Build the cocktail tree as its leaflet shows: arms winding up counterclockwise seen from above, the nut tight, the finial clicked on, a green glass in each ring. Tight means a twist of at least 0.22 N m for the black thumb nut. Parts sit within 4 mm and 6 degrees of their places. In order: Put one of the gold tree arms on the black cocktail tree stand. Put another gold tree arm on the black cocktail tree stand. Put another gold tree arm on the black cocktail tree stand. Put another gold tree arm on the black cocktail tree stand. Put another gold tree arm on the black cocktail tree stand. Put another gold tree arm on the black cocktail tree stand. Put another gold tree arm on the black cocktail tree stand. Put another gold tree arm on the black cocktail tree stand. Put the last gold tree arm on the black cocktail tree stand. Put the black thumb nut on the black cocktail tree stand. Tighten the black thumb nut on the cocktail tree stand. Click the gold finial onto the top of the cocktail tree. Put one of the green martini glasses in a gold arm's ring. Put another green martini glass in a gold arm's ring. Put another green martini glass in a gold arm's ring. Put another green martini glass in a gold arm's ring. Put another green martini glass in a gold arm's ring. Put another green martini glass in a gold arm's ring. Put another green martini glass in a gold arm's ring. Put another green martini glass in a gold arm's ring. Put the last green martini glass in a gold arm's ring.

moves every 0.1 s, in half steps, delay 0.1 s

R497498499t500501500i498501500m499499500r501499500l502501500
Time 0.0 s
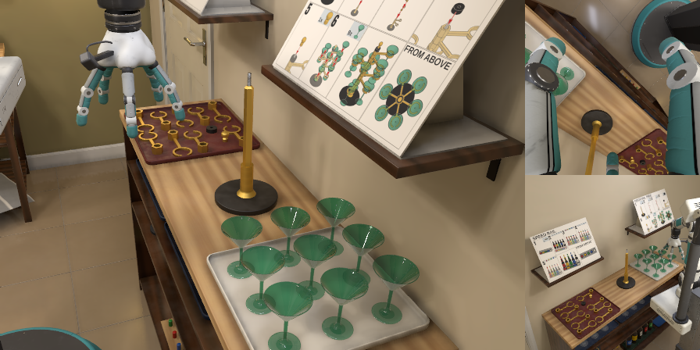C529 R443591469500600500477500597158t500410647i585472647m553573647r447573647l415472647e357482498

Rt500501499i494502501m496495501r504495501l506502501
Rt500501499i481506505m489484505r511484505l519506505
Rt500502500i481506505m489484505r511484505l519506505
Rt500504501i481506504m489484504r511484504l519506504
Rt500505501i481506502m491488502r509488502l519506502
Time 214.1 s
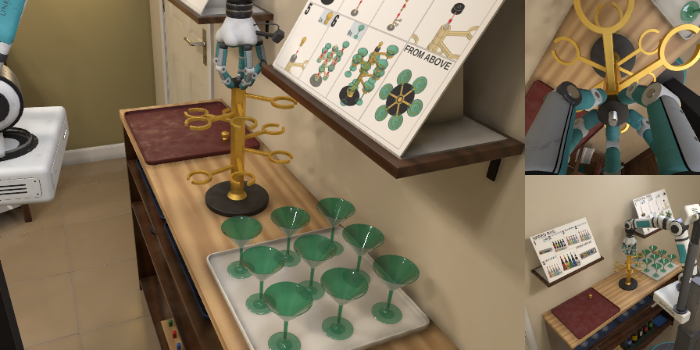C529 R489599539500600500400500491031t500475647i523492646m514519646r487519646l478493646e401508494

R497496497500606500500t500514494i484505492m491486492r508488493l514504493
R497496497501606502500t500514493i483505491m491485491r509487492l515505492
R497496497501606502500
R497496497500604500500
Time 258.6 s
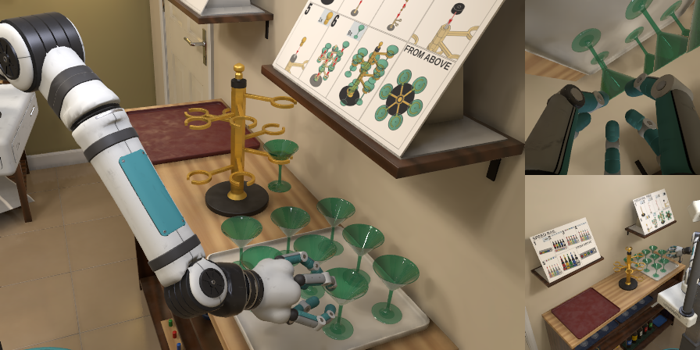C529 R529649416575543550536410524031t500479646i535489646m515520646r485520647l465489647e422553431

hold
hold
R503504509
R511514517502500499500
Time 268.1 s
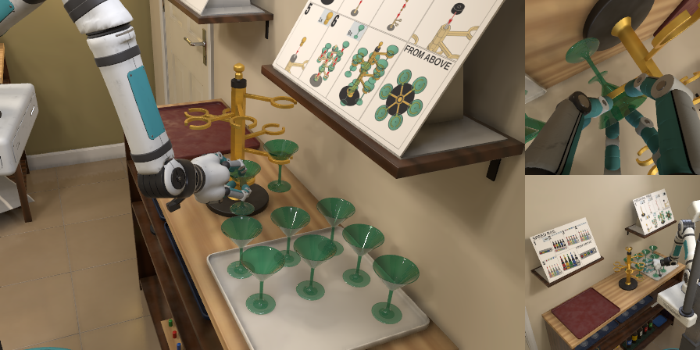C529 R488644502548542577523409535025t500487646i535489646m514520650r486519649l465489647e421523464

Rm503504499r498504499
Rr497504499
Rr498502499
R497498499m499499498r500500499
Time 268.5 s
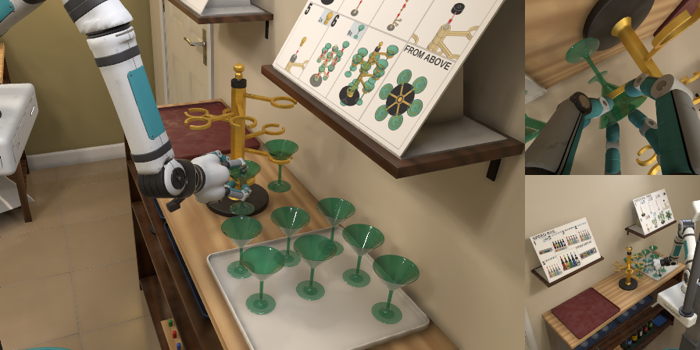C529 R488644502548542577523409535031t500488646i535489646m517524649r483523648l465489647e421523464

R493490492
R488478483
R481472471
R476472462
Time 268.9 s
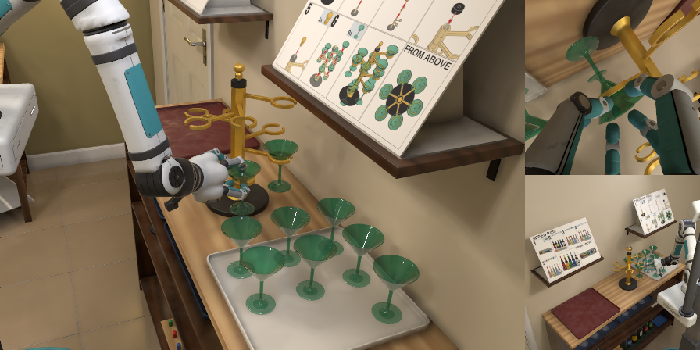C529 R487642500548542577523409535030t500488646i535489646m517523647r483524647l465489647e419521463

R478474463
R482480473
R488490485
hold
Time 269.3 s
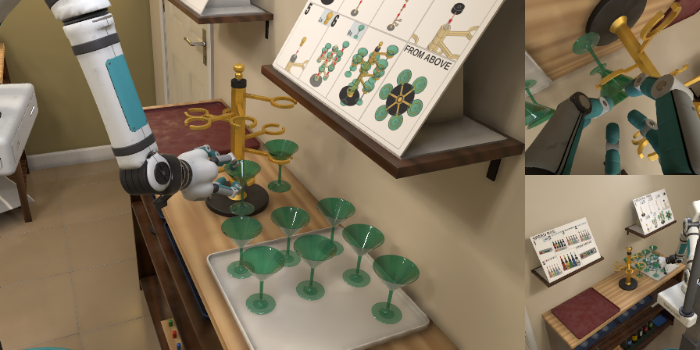C529 R482637493548542577523409535030t500488646i535489646m516523647r483524647l465489647e414517459

hold
hold
Rt500492500m498497500r503496499
hold
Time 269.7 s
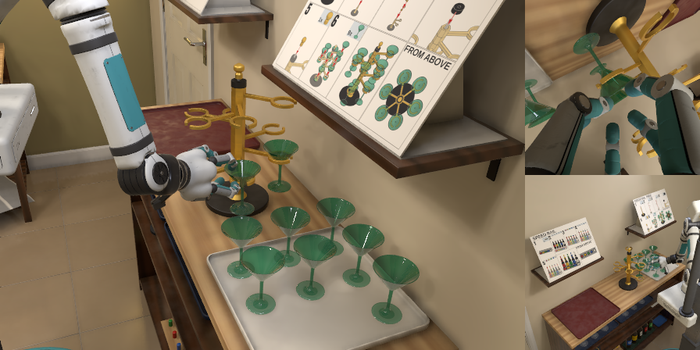C529 R482637493548542577523409535030t500488646i535489646m516523647r483523647l465489647e414517459

hold
Rr501499500
hold
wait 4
R512498485
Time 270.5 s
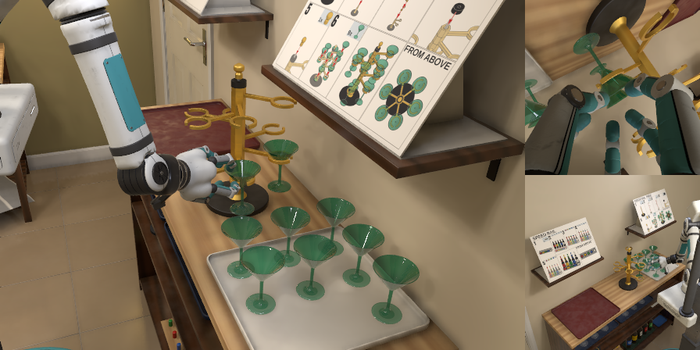C529 R482637493548542577523409535030t500480646i535489646m514520647r486520647l465489647e414517459

R530498470500504500500
R546498451499506503500
R562496437498508505500
R570496430498510505500
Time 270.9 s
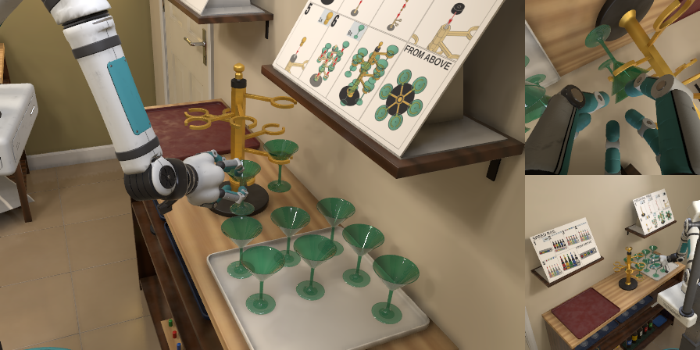C529 R488637486549542576524409535030t500480646i535489646m514520647r486520647l465489647e415519457

R573498427499510503500
R575498426499512503500
R575498426496512501500
R576498428496512501500
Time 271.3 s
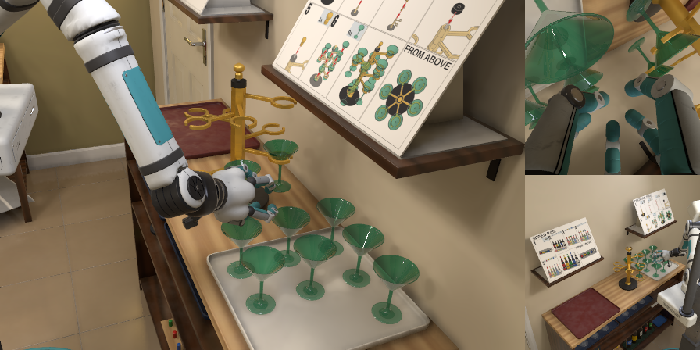C529 R505637470553545572530411534030t500480646i535489646m514520647r486520647l465489647e418526451

R576500428498514501500
R576502428498514501500
R574502428498514501500
R575504430497516499500
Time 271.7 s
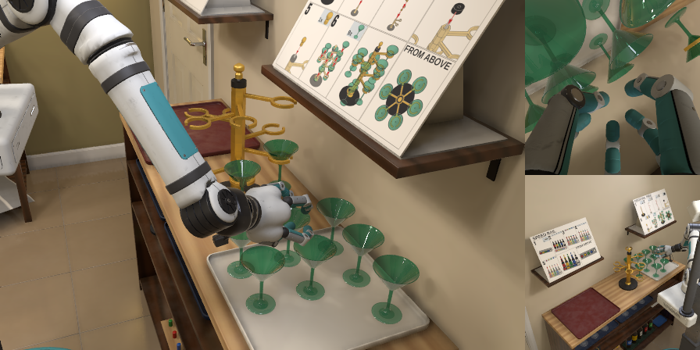C529 R522637453558547566534412533030t500480646i535489646m514520647r486520647l465489647e422535446

R575510430499518496500
R572518429501520496500
R571526432502520493500
R566532442501520491500
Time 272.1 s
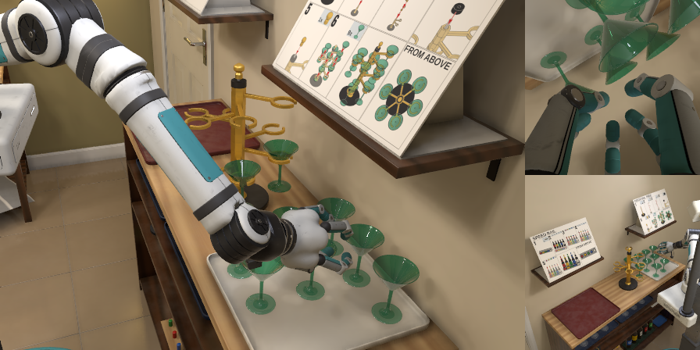C529 R539640437566547558537412529030t500480646i535489646m514520647r486520647l465489647e427549441

R558534455501518491500
R546528481500512494500
R531522504
R515510512499504498500
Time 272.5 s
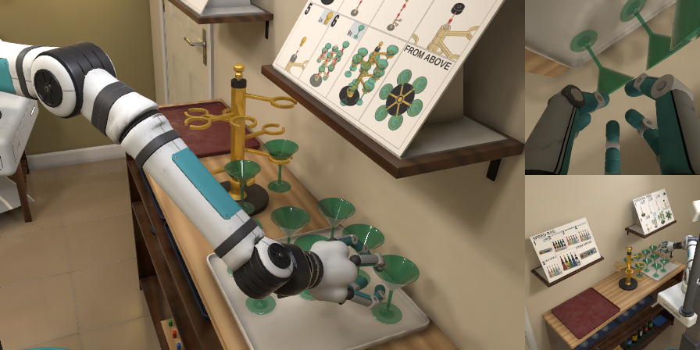C529 R553647427575543551536410524030t500480646i535489646m514520647r486520647l465489647e430567439

hold
hold
hold
R505506509
